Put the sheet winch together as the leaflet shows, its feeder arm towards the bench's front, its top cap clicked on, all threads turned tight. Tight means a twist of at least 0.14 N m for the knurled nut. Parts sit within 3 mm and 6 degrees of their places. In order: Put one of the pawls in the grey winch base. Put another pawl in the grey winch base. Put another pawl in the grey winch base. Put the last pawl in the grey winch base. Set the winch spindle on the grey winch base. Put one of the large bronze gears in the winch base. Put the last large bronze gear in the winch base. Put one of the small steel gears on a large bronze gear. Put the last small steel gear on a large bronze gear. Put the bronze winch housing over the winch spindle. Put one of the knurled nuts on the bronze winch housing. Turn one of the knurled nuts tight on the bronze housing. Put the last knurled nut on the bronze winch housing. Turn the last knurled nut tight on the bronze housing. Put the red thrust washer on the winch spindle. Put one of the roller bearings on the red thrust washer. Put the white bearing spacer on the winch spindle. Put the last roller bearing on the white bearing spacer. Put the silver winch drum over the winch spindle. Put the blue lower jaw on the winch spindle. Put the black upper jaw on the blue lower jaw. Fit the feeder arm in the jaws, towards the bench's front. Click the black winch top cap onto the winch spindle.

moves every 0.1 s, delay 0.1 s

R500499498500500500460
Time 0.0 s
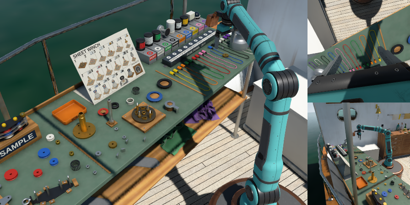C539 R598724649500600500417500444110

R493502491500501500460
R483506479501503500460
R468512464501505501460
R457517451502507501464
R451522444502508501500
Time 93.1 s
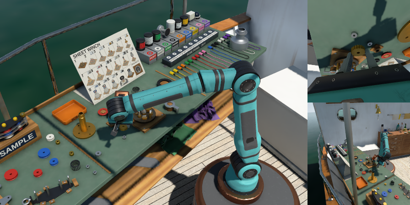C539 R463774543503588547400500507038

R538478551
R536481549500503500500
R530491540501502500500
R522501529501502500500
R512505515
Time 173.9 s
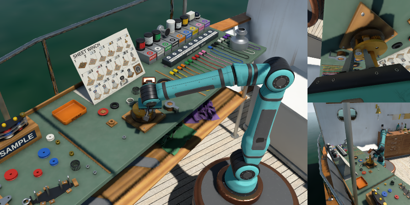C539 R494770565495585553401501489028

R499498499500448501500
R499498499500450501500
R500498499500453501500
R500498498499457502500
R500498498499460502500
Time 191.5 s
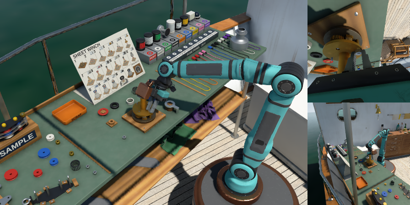C539 R493770563460585465566501425018

R501499501500533500500
R501499501500541500500
R501499501500543500500
R501499501500541500500
R501499501500539500500
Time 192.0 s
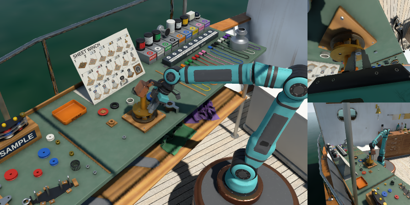C539 R493770564448585490519500402017

R501499501500538500500
R501499501500538500500
R502499501500538500500
R502499501500537501500
R502499501500538501500
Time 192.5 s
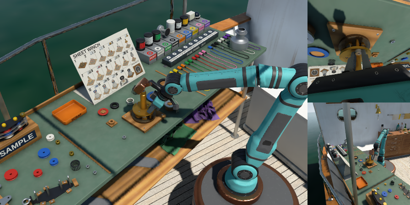C539 R493770564452585521461500408017

R502499501500540501500
R502499501500544500500
R502499501500547500500
R503499501500549500500
R503499501500550501500
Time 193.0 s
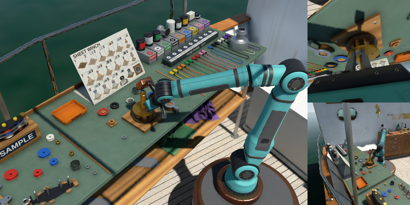C539 R494770565474585546413500450017

R503499501501550501500
R503499501501551500500
R503499501500550500500
R503499501500544500500
R503499500500535500500
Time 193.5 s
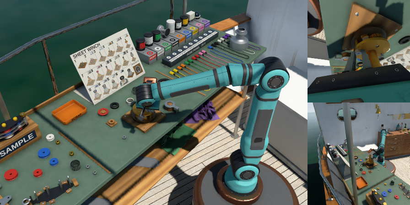C539 R494770565508585552401500515018

R502499500501521500500
hold
hold
hold
R502499499500506501500
R502499499500510501500
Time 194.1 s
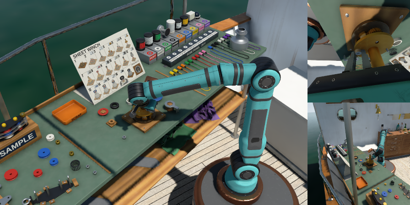C539 R495770565524585548411500545017

R502499499500513500500
R502499500500513500500
R502499500500510500500
hold
hold
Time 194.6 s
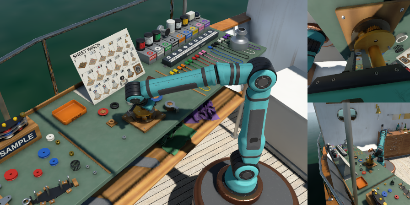C539 R495770565531585543418500558018

hold
hold
hold
R502500500
hold
hold
R502500500500501500510
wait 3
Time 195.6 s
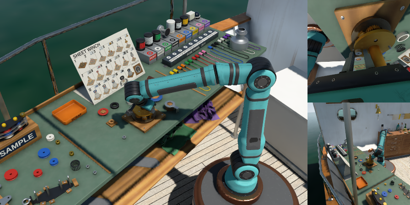C539 R495770565532585543419500559028

hold
hold
R501482500
R501465500
R501444500
R501437499500498501500
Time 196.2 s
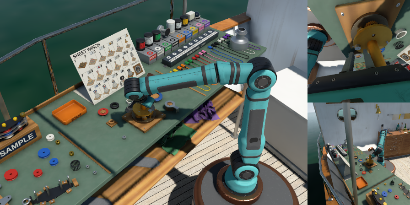C539 R495763565532585543420500560028

R498439498498491501500
R495449496496482502500
R492466493493472503500
R490481491492465504507
R488491490491462503500
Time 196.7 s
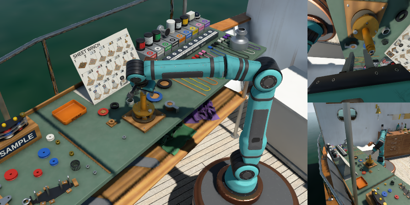C539 R492742563519588544408501539028

R488495489491461502500
R488497488490461501500
R489498488490461500500
R490498487490461499500
R490500487490461498500
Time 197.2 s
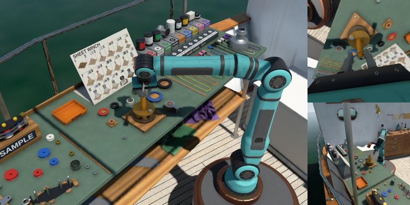C539 R487740559494594534402501481035

R491500487491461497500
R491500487491461496500
R492499487492461494500
R493499488493461493500
R494499488494461493500
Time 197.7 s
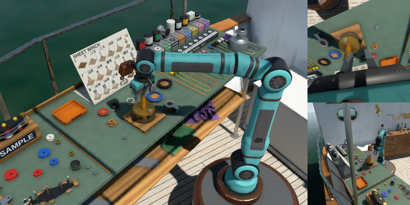C539 R482740553487598514430501428035

R494499488494461492500
R495499488495461491500
R494499489497461491500
R495499490498461491500
R495498490499461490500
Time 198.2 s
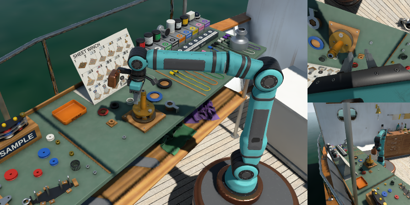C539 R479741548496600501484501401035

R496498491501462490500
R495499491502462490500
R495499492503462491500
R495499492504461491500
R494498493505461492500
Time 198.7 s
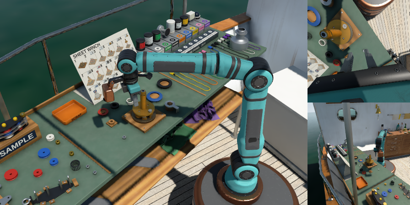C539 R476740544509599505542501409035

R494498493506461492500
R493498494507461493500
R492498494508461494500
R492499494508462495500
R491498494509462496500
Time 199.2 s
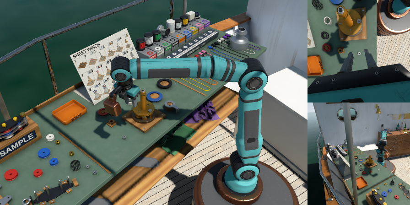C539 R472740541512597522586501449035

R491498494509462497500
R490498493510461498500
R489499493510461500500
R488501492510461501500
R488502492510461502500
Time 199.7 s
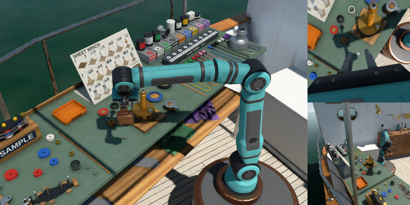C539 R467740539497592540600500507035

R488505491509462503500
R489514491508464504500
R490526492506469504500
R494543495504479503500
R498558497502490502500
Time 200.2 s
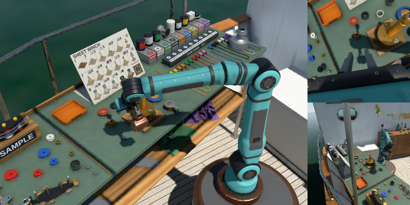C539 R462747535471586542582500557035

R501568499
R502568499
R502560500
R502547499
R502528500
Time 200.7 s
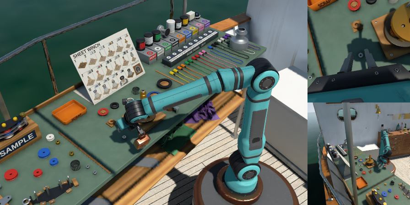C539 R461773535467585542579500561035

R501512499
hold
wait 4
R501498500
hold
hold
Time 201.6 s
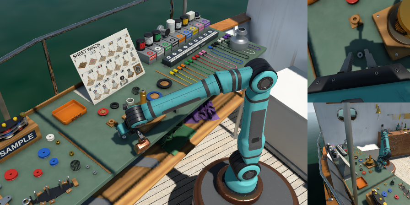C539 R461781535468585542579500561035

R502506500
R502514501
R502519501
R501518500
R501511500
hold
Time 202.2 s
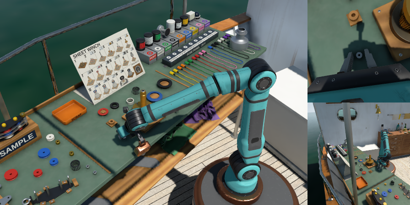C539 R461786535468585542579500561035

hold
R502498499500500500465
hold
hold
R501499500
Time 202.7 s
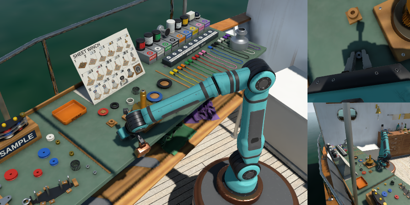C539 R461788535468585542579500561018

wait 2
R501483501500502500500
R502465501500504500500
R502445502500507500500
R504436504500510500500
R504432508500512501500
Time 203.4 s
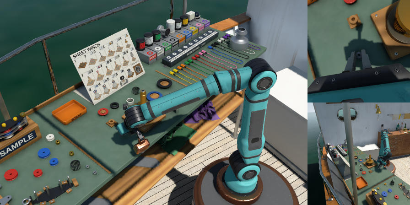C539 R461779535469585543581500558017

R505431512500515501500
R507433517501518500500
R509435523501522500500
R512442531501528500500
R514449539501533500500
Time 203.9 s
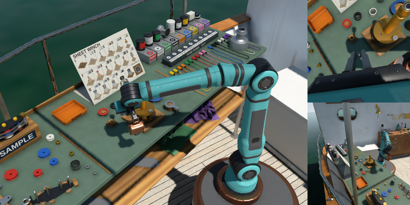C539 R464749541480585549593500537017

R516464545501537500500
R517478549501539500500
R518491550501539500500
R519497549501539499500
R518504548501539499500
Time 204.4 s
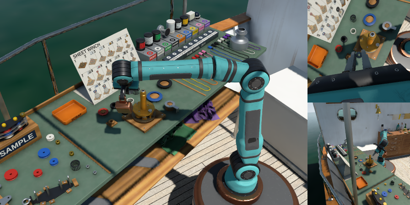C539 R470734560508585552599501484017

R517512546500538499500
R515528539500534500500
R512544529500528500500
R508557515501520500500
R504562506501513500500
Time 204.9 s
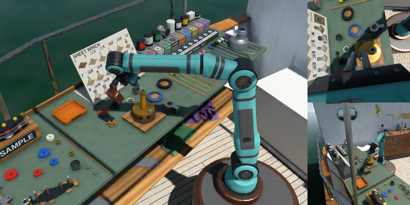C539 R477743579534585540576500435017

R502555500500507500500
R503542499500504500500
R502524499
R502510500500501501500
hold
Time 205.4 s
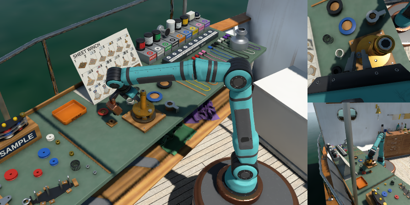C539 R478764580540584536567500426017

hold
hold
R500502499
R500505499
R501508500
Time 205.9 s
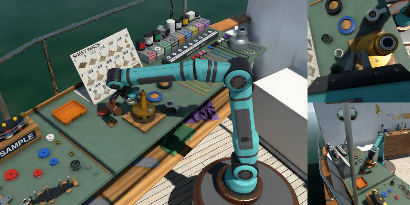C539 R478766580539585536566500425017

R501508500
hold
hold
hold
R501499500500509500500
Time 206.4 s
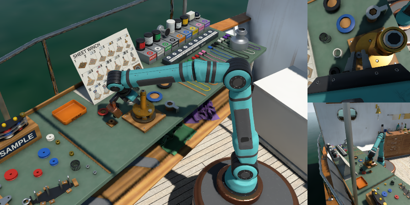C539 R478769580540585536566500425017

R502499499500519500500
R502499499500534500500
R502499498500544501500
R502499498500551501500
R502499498501553501500
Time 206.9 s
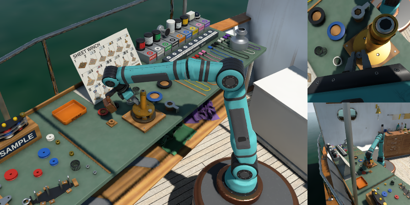C539 R478769580551585515530499405017

R501499498501552500500
R501499498501552500500
R501499498501552500500
R500499498501553500500
R500499499501553500500
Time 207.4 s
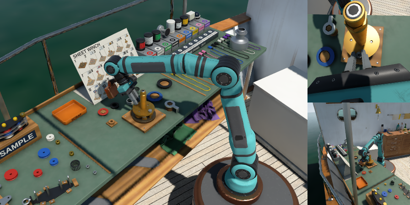C539 R478769579546585474451499413017

R500499499501553500500
R500499499501553500500
R500499499501553499500
R500499499500553499500
R500499500500552499500
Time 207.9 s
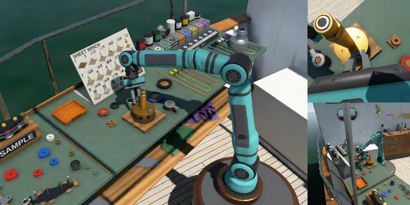C539 R477769578512585448403500476017

R500499500500552499500
R500499500500551499500
R500499500500544499500
R501499500500533499500
R501499500500519499500
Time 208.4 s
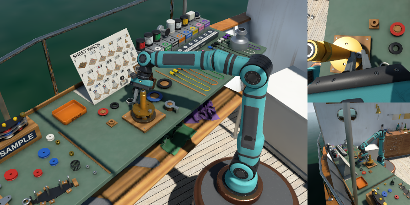C539 R476769578473585454413499549017

hold
hold
hold
R502499500500491499511
R502499500500481499500
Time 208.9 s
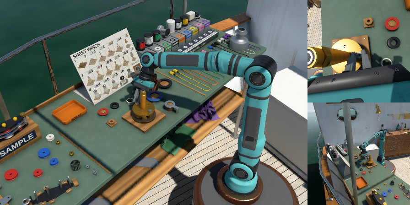C539 R476769578468585457419500559021

R502499500500466500500
R502499499500456500500
R503499498500449500500
R503499499500447500500
R504498499500447500500
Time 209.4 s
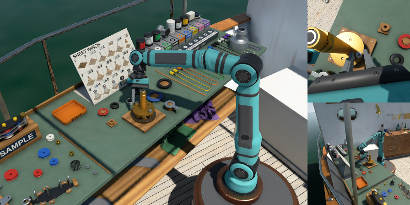C539 R477769578497585448400500505028

R504498500499447500500
R504498500500447499500
R503499501500447499500
R503499501500447500500
R503498501499447500500
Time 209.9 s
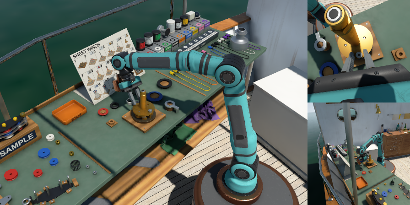C539 R478769579537585462428500431028

R502498502500447500500
R502498502500447499500
R501499502500447500500
R501499501500447500500
R501498501500447500500
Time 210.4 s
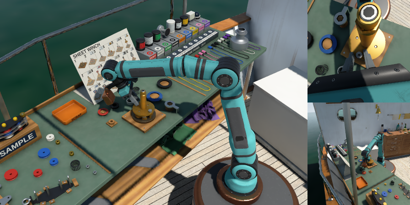C539 R478769579553585501501500400028

R501498501500449500500
R501498502500456500500
R501499501500466500500
R501499501500480501500
R500499500500493501472
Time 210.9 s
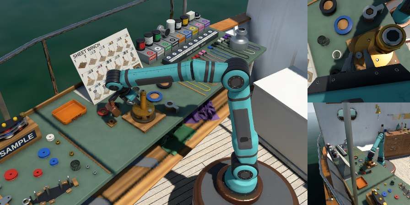C539 R478769580541585534564500423028

R501499500500508501500
R501499499500520500500
R502499499500534500500
R502499498500544500500
R502499498500551500500
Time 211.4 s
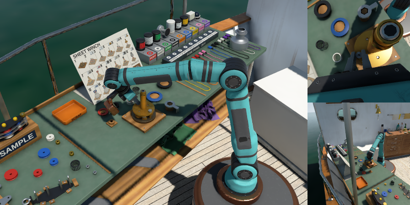C539 R478769580547585524545500411018

R502499498501553500500
R501499498501553500500
R501499498501553500500
R501499498501553500500
R500499498501553500500
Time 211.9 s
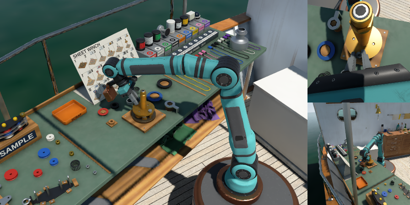C539 R478769579550585482466499406018

R500499498501553500500
R500499499501553500500
R500499499501553499500
R500499499500553499500
R500499499500553499500
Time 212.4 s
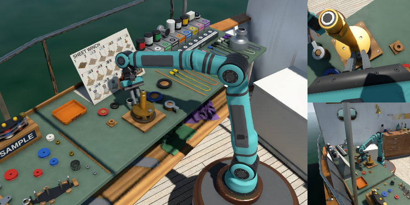C539 R478769578521585451408499460018

R499499500500553499500
R499499500500553499500
R500499500500552499500
R500499500500544499500
R500499500500534499500
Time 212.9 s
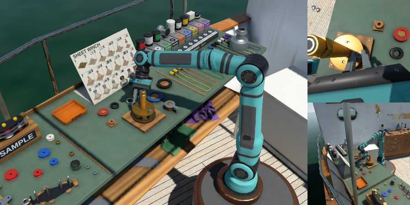C539 R477769578479585451408499539018

R501499500500519499500
hold
R501499500499502499500
hold
hold
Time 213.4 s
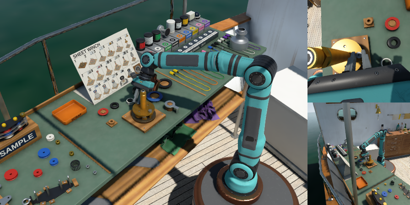C539 R476769578469585457419500559018

R502499500500491500510
R502499499500480500500
R502499499500466500500
R502499499500456500500
R503499499500449500500
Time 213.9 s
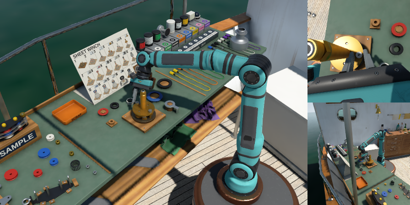C539 R477769578481585451407500536028

R504499499500447500500
R504498499500447500500
R504498500500447500500
R503498501500447499500
R503499501500447499500
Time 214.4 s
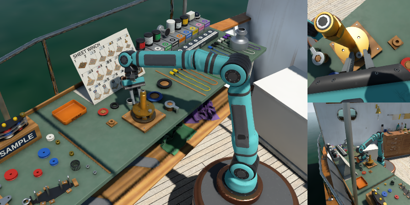C539 R478769578522585453410500457028

R503499501500447499500
R503498501499447500500
R502498502500447500500
R502498502500447500500
R502499502500447500500
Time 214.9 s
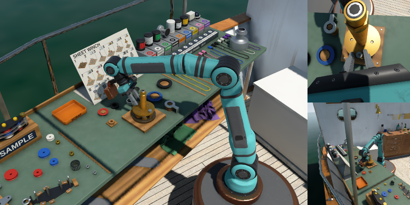C539 R478769579549585480462500408028

R502499501500447500500
R501499501500448500500
R501498501500449500500
R500498502500456500500
R500498502500466500500
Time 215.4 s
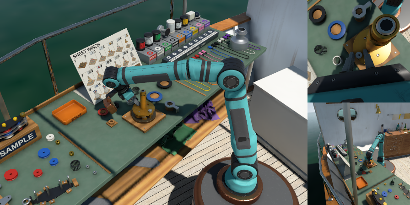C539 R478770580547585525547500412028

R500499501500481500500
R501499500500493500472
R501499499500507501500
R502499499500519501500
R502499499500534500500
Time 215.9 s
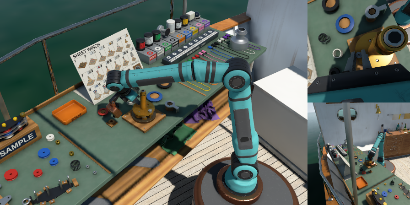C539 R478769580541585533563500422017

R502499499500545500500
R502499498500551500500
R502499498501553500500
R501499498501553500500
R501499498501553500500
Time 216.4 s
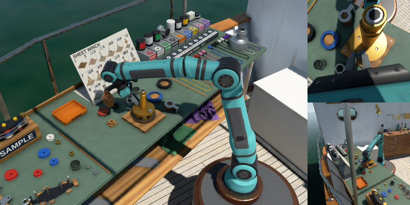C539 R478769579553585498498499400017

R501499498501553500500
R501499498501553500500
R500499498501553500500
R500499499501552499500
R500499499501552499500
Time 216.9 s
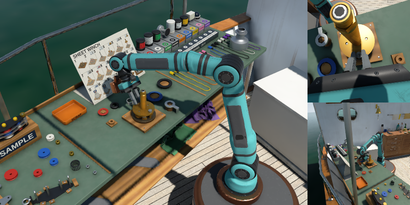C539 R478769578535585460426499433017

R500499499501553499500
R500499499501553499500
R499499500500553499500
R499499500500553499500
R500499500500551499500
